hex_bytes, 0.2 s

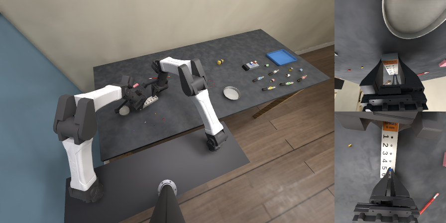R -100 652 484, -24 96 -15, -59 -2 81, 6. L -187 672 409, 41 87 29, -59 0 81, 40. Camera 688, 0 88 48, 100 0 0

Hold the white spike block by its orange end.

8097F681B80C80C804F33800800800800800800848
